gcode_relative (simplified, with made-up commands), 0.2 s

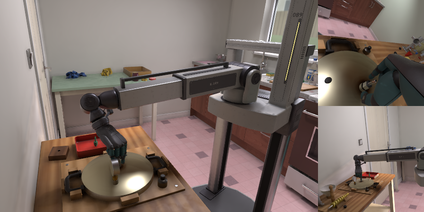R 701 -101 934, 0 0 -100, -29 96 0, 16, tips 15 23 122, 15 72 123, 6 36 87, -8 31 78, -18 32 70. Base. Camera 1066 520 1413, -63 -69 -35, -75 67 3

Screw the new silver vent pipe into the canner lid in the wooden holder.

G91 G1 X0.6 Y-0.4 Z-1.4 A0.0 B-0.1 C-1.4 S6.7
M100 (thumb) 0.1 6.4 0.0
M100 (index) 0.0 -6.0 -1.0
